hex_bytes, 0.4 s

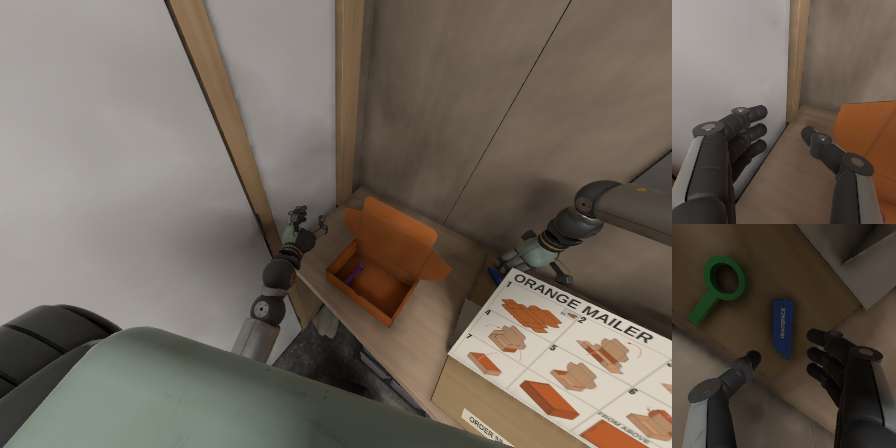R 550 623 334, -1 100 1, -98 -1 -19, 53, tips 0 -36 145, 23 34 147, 0 35 147, -23 34 147. L -76 522 465, 24 19 95, 96 6 -26, 39, tips 0 29 145, 23 -28 147, 0 -28 147, -23 -28 147. Base. Camera 719, 0 77 64, 100 0 0

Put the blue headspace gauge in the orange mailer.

81D7FC99F7FC8019359828008127FF800800800800800800800800800800800800800800800AFE800800800800800800800800800800800800800800800
